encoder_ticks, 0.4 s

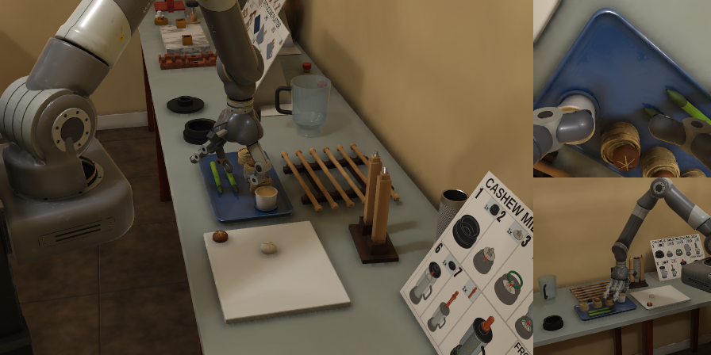R joints -22 43 8 108 -15 33 -85, 516 259 888, 0 4 -100, -35 94 4, 46, tips 0 -36 158, 30 121 160, 0 33 160, -30 125 157. Torso joints 847. Base. Camera -104 -1016 1672, 42 77 -49, 88 -48 0
1798,2541,2137,3273,1877,2425,1078,46,0,-36,158,30,121,160,0,33,160,-30,125,157,847,0,0,2048

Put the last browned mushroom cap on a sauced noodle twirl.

1855,2464,2138,3462,1899,2303,1074,45,0,-36,158,30,126,156,0,33,160,-30,125,157,847,0,0,2048
